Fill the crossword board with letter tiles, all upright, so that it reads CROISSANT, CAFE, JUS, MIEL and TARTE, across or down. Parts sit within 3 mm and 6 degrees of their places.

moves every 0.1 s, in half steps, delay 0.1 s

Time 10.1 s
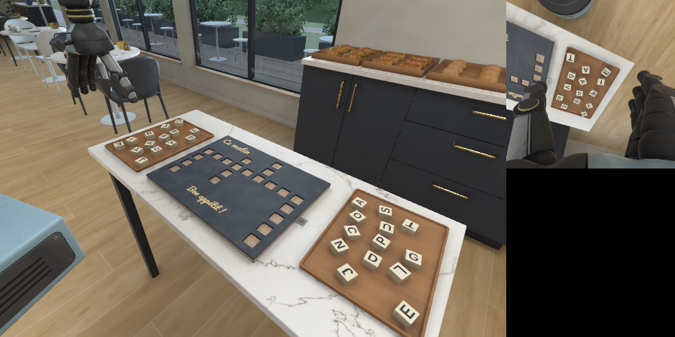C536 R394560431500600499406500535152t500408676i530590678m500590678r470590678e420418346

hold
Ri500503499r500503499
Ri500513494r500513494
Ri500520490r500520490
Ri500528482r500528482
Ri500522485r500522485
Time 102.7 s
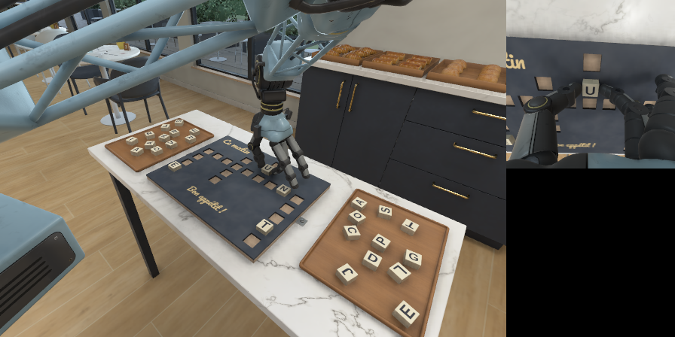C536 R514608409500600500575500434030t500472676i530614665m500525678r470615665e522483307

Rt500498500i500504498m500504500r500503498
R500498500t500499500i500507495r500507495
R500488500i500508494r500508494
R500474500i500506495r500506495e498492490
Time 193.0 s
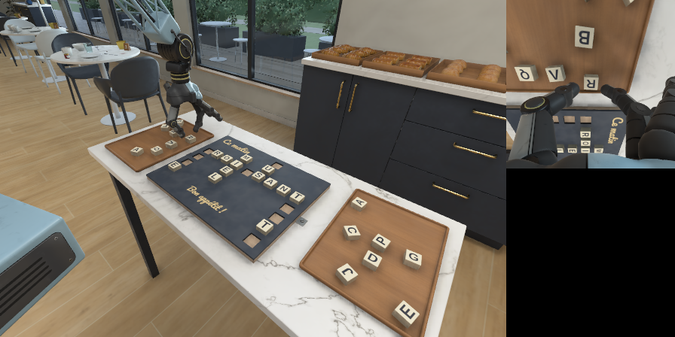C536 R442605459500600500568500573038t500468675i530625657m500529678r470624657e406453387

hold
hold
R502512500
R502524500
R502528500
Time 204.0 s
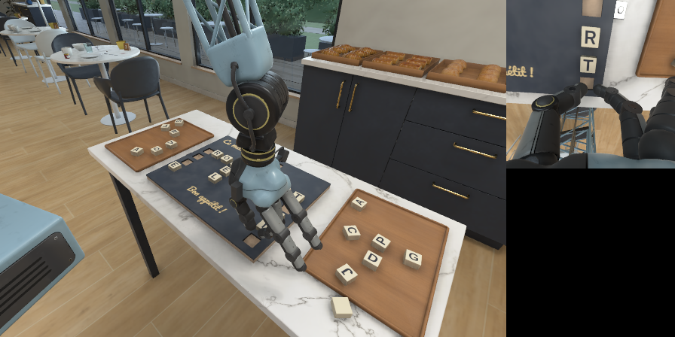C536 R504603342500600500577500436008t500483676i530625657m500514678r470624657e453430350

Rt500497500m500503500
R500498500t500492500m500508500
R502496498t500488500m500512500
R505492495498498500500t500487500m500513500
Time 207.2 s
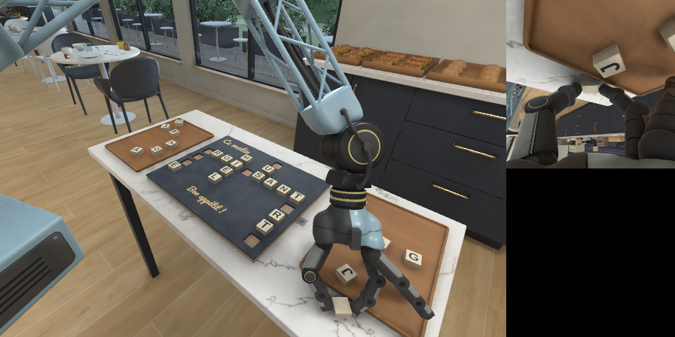C536 R542613308498586450599495489029t500473676i530625657m500525678r470624657e472468375

Rt500503499i500497502m500496499r500498502
Ri500495505r500495505
R502502498t500504499i500493506m500495499r500494505
R502498498i500494505r500496503
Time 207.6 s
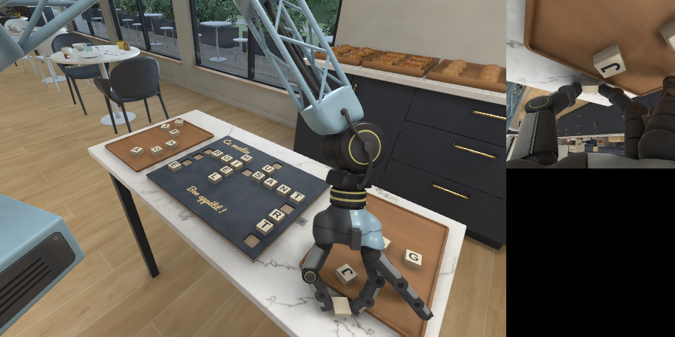C536 R542613308498586450599496489028t500473676i530622660m500524678r470622659e472468375

R502490498
R500474500
R498462502i500498501
R498454502
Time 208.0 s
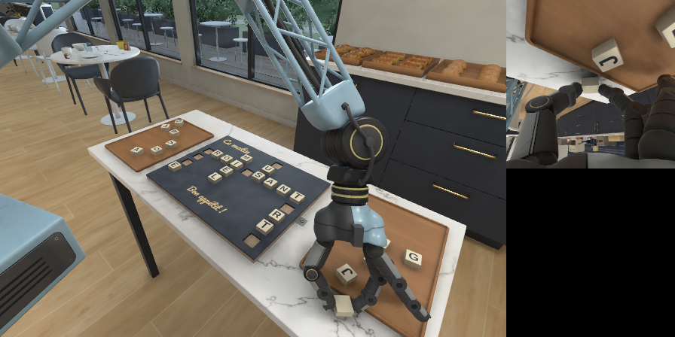C536 R542609307499586450599495489027t500474676i530616664m500524679r470614666e471466375

R501456504500498500500
R500464510500496500500
R499474518500494500500
R497484533502492500500
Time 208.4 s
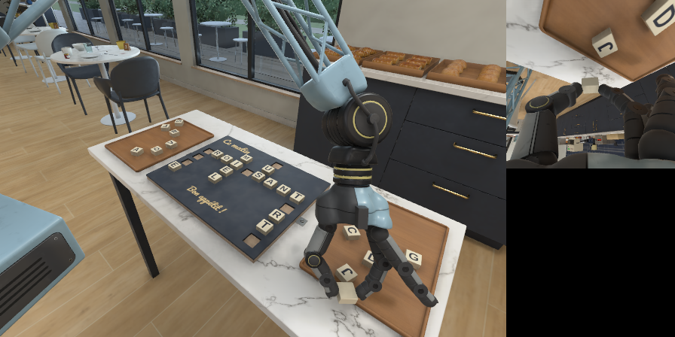C536 R542601309500587450599495491027t500474676i530615665m500524679r470614666e466460373

R497490543508488501500
R497492553516482501500
R496494561524478500500
R494496570533476501500
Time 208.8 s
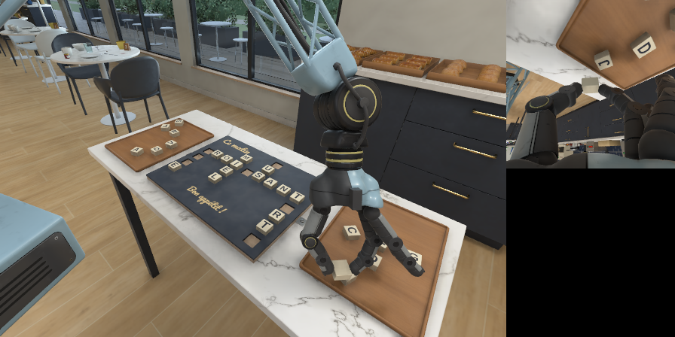C536 R541599319505591458600495501027t500474676i530615665m500524679r470614666e462453371

R495496576539476504500e517426406
R499494577546474506500e526436400
R499496577548474508500e534450403
R499498577548474510500e543464407
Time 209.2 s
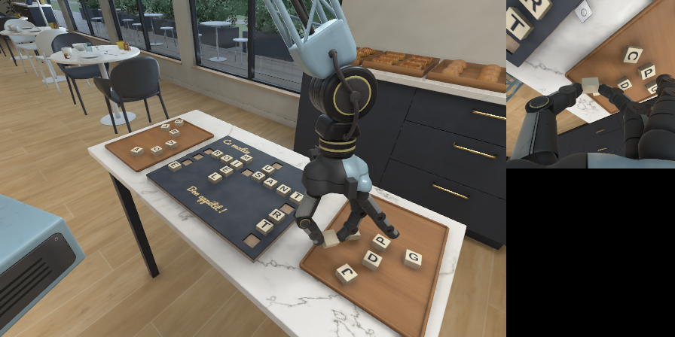C536 R540598336507599486598495519027t500474676i530615665m500524679r470614666e464439354

R501500575547476512500e551480416
R503500577547476514500e557498431
R503502581550474518500e563518453
R504506586552472522500e576538457
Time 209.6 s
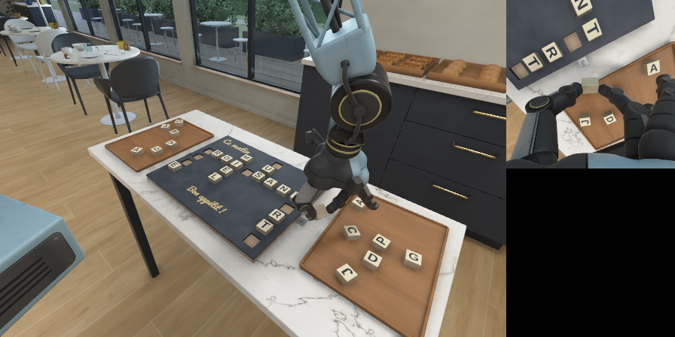C536 R540598354498598519593495536027t500474676i530615665m500524679r470614666e473435339

R507510590555470525500e592554454
R507512590553472527500
R507518588548474530500
R504524584542474529500
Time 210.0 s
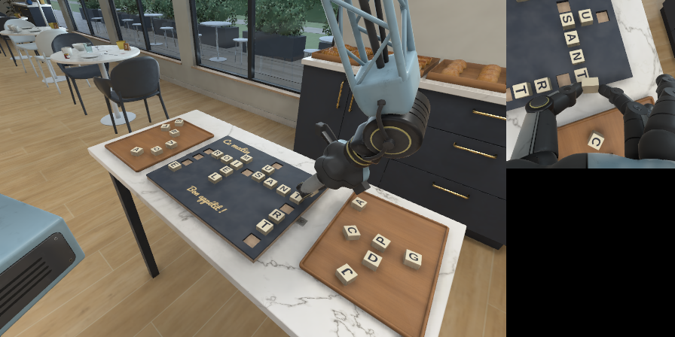C536 R540599373473583549585496553027t500474676i530615665m500524679r470614666e490445332

R505528576537478526500
R503528566530482523500
R501528557524484520500
R501524542517488515500
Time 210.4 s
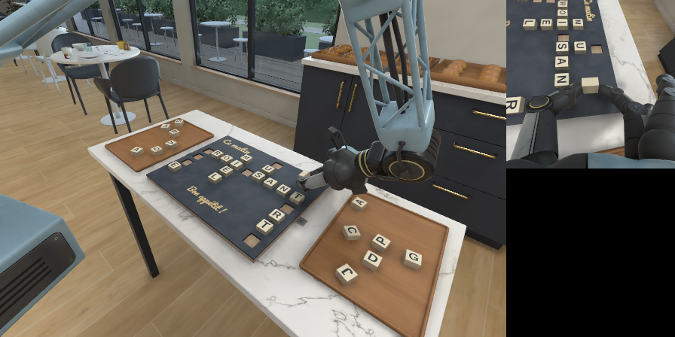C536 R541604389451564559575497566027t500474676i530615665m500524679r470614666e506465330

R501514520
hold
R498500500
hold
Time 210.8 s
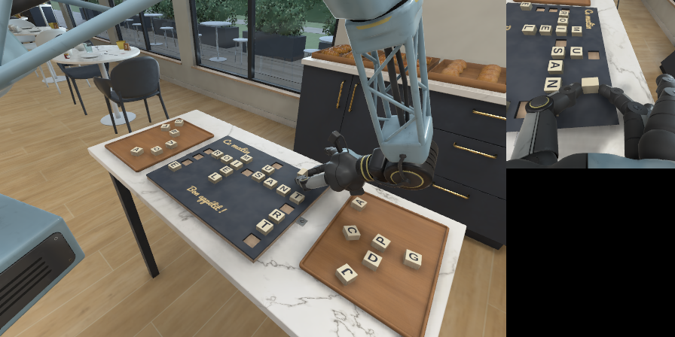C536 R541606393445558561573497568027t500474676i530615665m500524679r470614666e511474331

hold
R499506506500498500500
R500512512500496502500t500502500m500496499r500504497
R500514512t500501500m500499500r500502499
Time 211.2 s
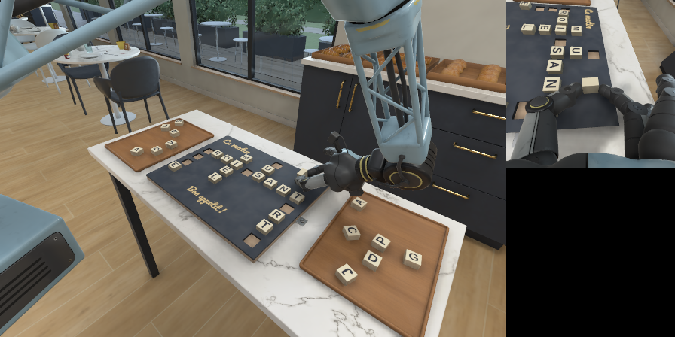C536 R541607394445558561573497569027t500474676i530615665m500524679r470614666e512475331

R501508504502498500500t500499500m500501500r500501500
R500502500r500499501
Rt500498500m500501500
R500500500m500501500
